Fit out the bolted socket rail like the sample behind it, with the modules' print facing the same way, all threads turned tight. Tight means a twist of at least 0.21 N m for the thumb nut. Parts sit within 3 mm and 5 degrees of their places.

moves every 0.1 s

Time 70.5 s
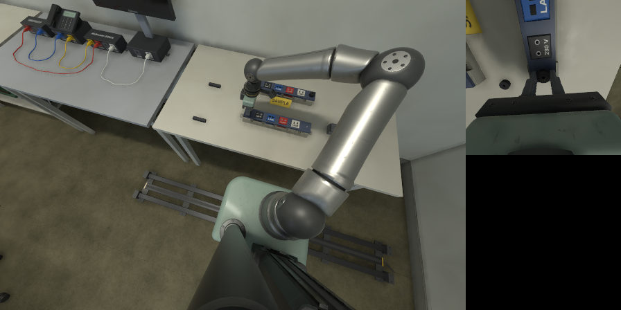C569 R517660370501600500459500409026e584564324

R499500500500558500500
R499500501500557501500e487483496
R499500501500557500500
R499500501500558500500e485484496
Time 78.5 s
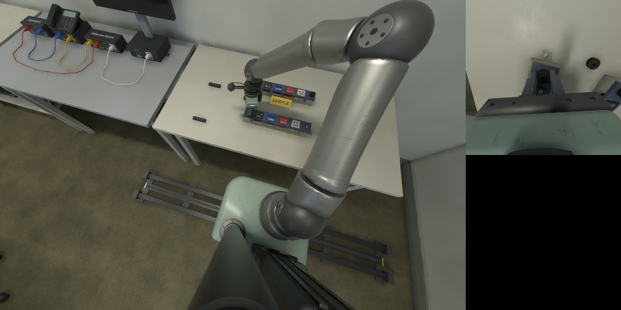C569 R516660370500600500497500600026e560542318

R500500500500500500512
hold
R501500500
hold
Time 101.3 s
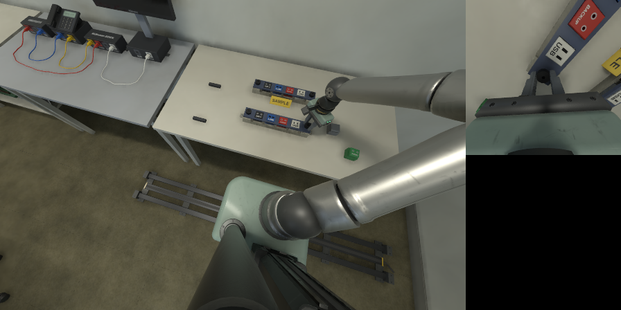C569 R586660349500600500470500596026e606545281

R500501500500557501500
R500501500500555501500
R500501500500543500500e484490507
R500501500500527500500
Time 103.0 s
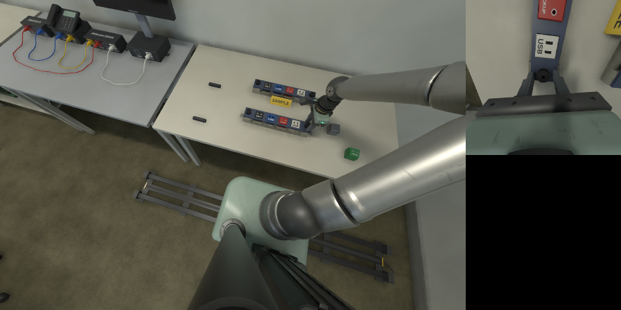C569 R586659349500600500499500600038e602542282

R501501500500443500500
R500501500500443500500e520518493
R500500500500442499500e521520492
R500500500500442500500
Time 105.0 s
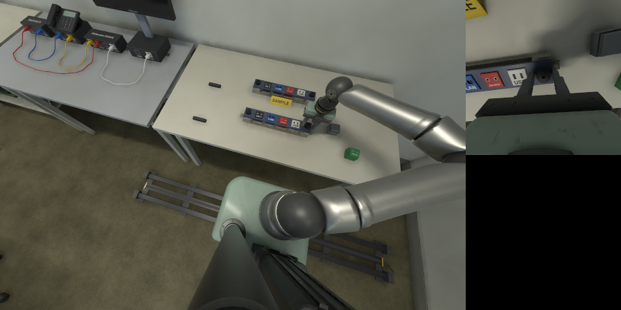C569 R586660349500600500597500476038e629580273

R500500500500473500500
R500500500500488500462
hold
hold
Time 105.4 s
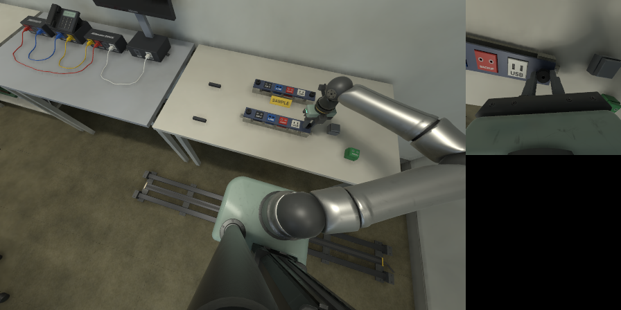C569 R586660349500600500600500502026e630582273

hold
R500500500500505500500
R500500500500514500500
R500500500500529500500e499495499
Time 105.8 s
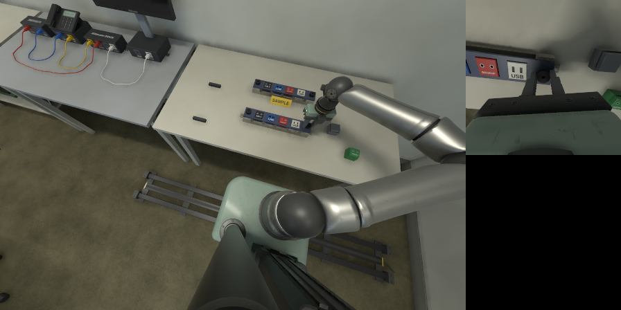C569 R586660349500600500599500486026e630581273

R500500500500545500500
R500500500500554500500e496488501
R500500500500557500500
R500500500500558500500e495487502
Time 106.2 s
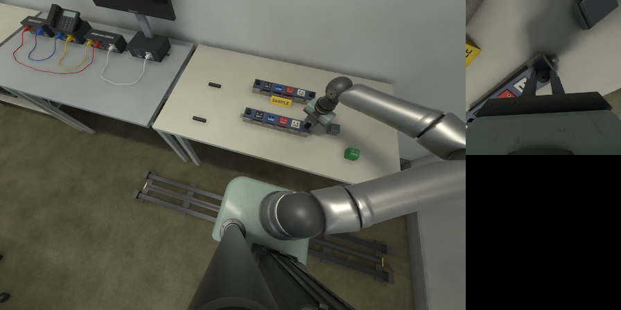C569 R586660349500600500557500418026e628576273

R500500500500558500500
R500500500500557500500e493485502
R500500500500557500500
R500500500500558500500e492484502
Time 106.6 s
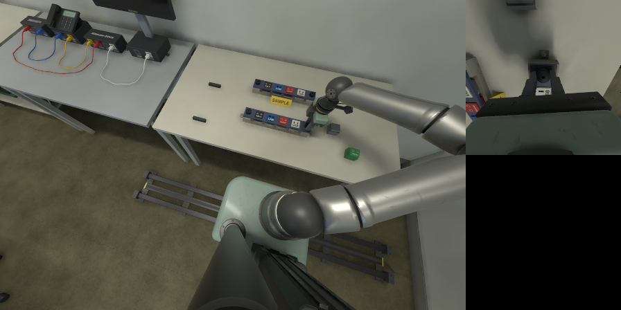C569 R586660349500600500472500404026e625569274

R500500500500558500500
R500500500500557500500e491484503
R500500500500557500500
R500500500500558501500e489482504
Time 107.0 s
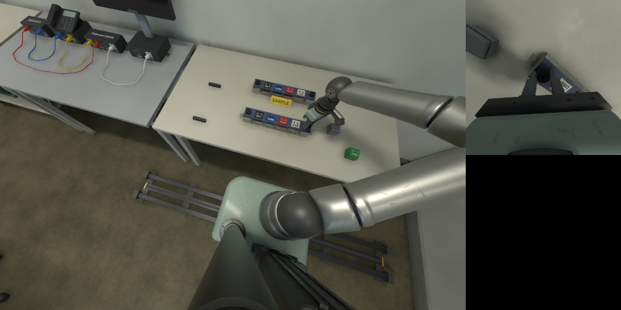C569 R586660349500600500408500461026e620562276

R500500500500558500500
R500500500500557500500e486482505
R500500500500557501500
R500500500500558500500e484482506
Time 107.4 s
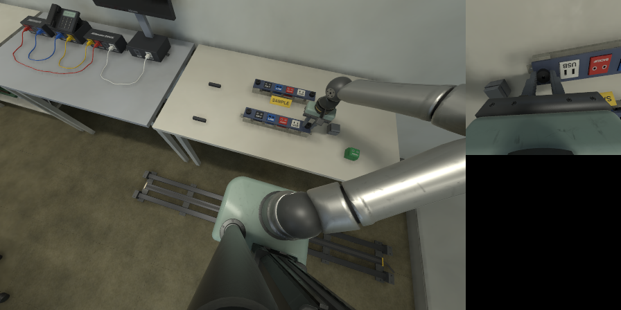C569 R586660349500600500412500547026e614553278

R500500500500557500500
R500500500500557501500e483483507
R500500500500557500500
R500500500500557500500e480484508
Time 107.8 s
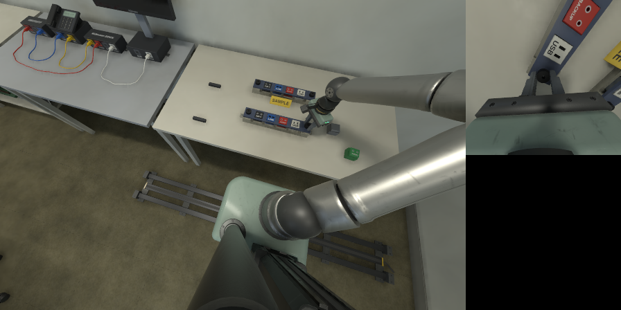C569 R586660349500600500481500598026e606545281

R500500500500558500500
R500500500500550500500e482487508
R500500500500535500500
R500500500500520500500
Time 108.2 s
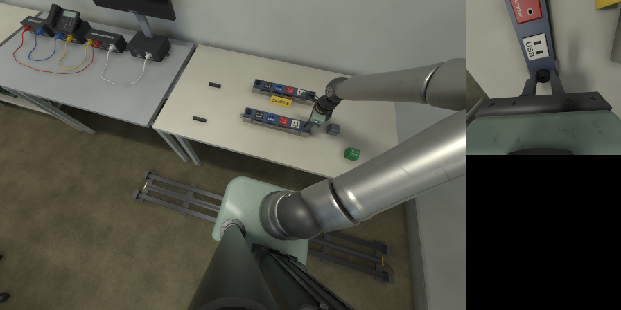C569 R586660349500600500545500589026e598540284

R500500500500508500500
hold
hold
R500500500500500500512
hold
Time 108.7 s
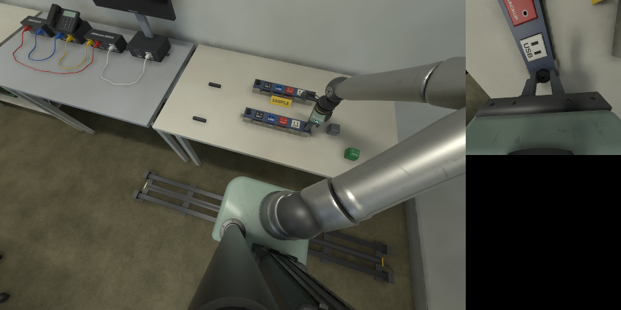C569 R586660349500600500548500588031e597539285

hold
hold
R500500500500492500500
R500500500500479500500e510507496
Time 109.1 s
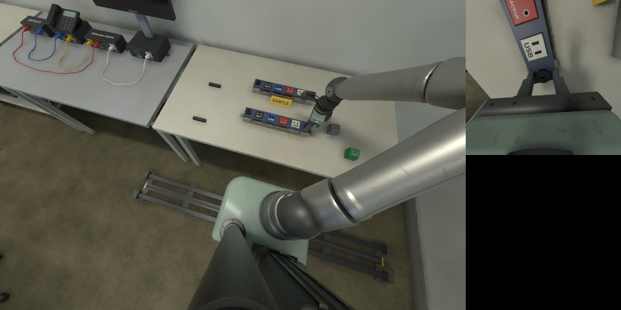C569 R586660349500600500544500590038e598539284

R500500500500465500500
R501500500500452500500e519514492
R500500500500445500500
R500501500500443500500e521518492
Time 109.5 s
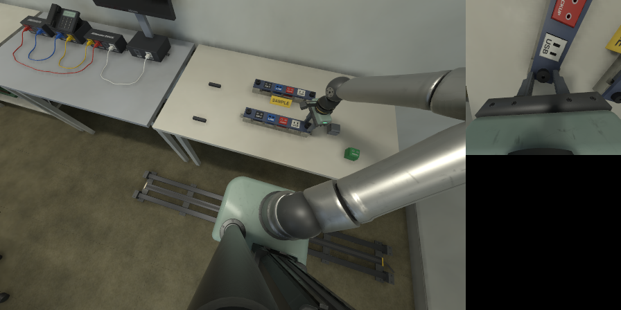C569 R586660349500600500477500597038e605545281

R499500500500442500500
R500500500500442500500e519519493
R500500500500443500500e519521493
R500501500500443500500
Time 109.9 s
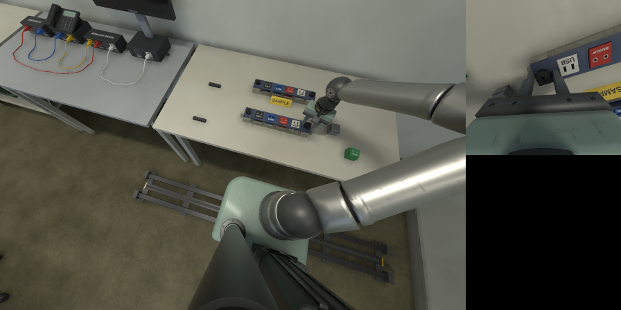C569 R586660349500600500410500543038e614553278

R500500500500442500500e515519495
R500500500500442500500
R501501500500443500500e514520495
R500500500500443500500
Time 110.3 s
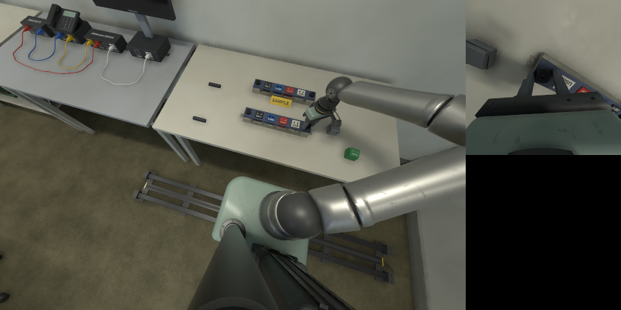C569 R586660349500600500410500457038e621562276

R500500500500442500500e511518496
R500500500501442499500
R500501500501443500500e509517497
R499500500500443500500e509519498
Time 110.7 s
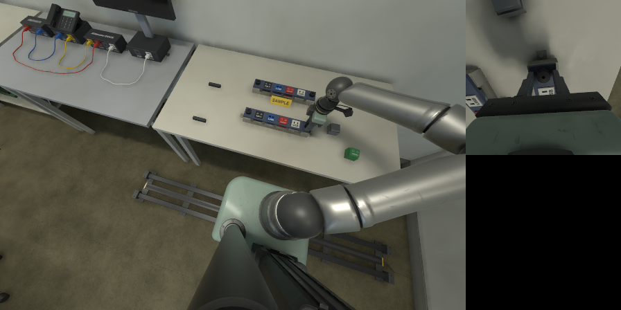C569 R586660349500600500477500403038e625570274

R500500500500442500500
R500500500500442500500e507515498
R501500500500442499500
R500501500500442499500e506515499
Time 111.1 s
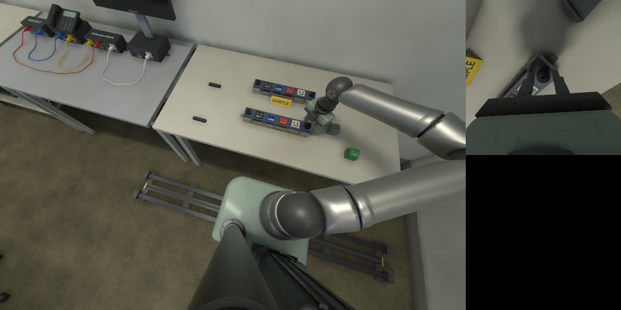C569 R586660349500600500561500421038e628576273

R499500500500442500500
R500500500500443500500e505514498
R500500500500453500500
R500500500500473500500
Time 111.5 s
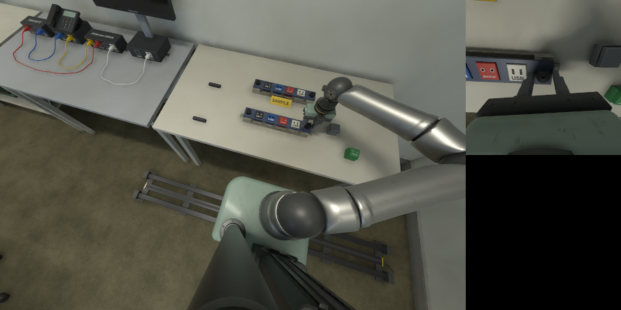C569 R586660349500600500600500492038e630582273

R500500500500488500462
hold
hold
hold
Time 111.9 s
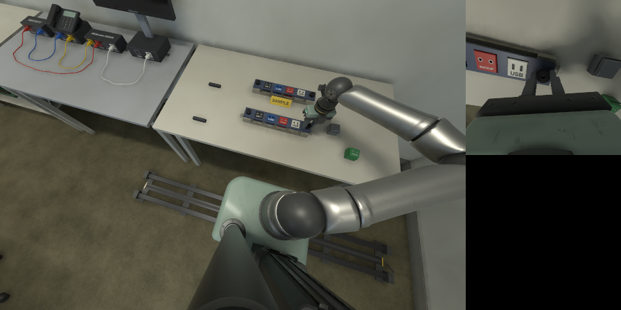C569 R586660349500600500600500502026e630583273

R500500500500505500500
R500500500500515500500e500499499
R500500500500529500500
R500500500500545500500e497491501
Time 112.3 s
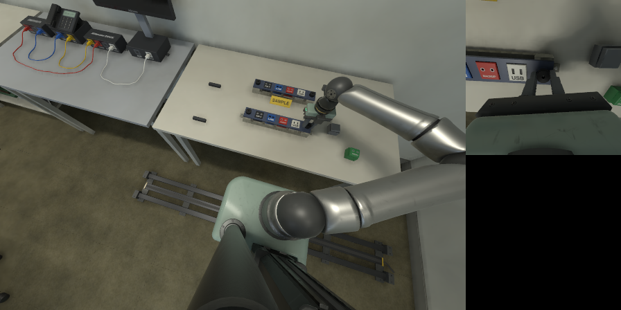C569 R586660349500600500598500478026e629581273

R500500500500554500500
R500500500500557500500e496488501
R500500500500557500500
R500500500500557500500e494486502
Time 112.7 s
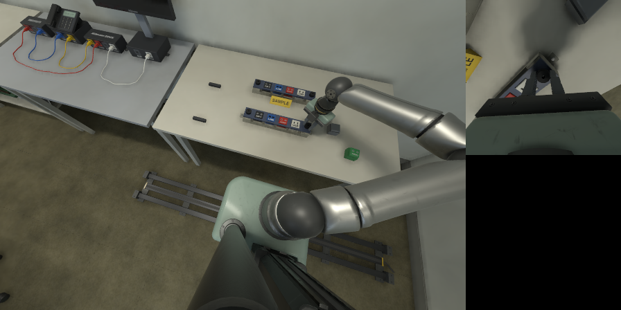C569 R586660349500600500547500412026e627575274

R500500500500558500500
R500500500500558500500e493485502
R500500500500557500500
R500500500500557500500e492484502
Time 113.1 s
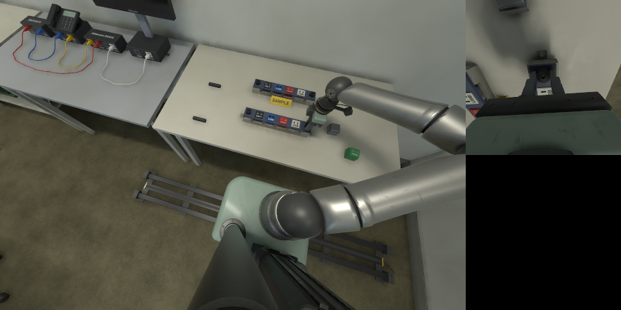C569 R586660349500600500461500408026e624568275

R500500500500558500500
R500500500500558500500e491483502
R500500500500557500500
R500500500500557500500e488482504
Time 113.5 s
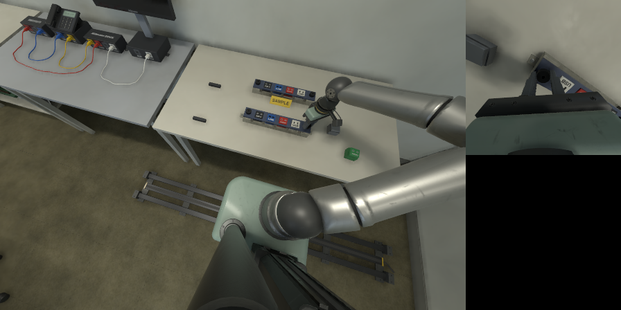C569 R586660350500600500404500472026e619561276

R500500500500558500500
R500500500500558500500e486482505
R500500500500557500500
R500500500500557500500e483482506
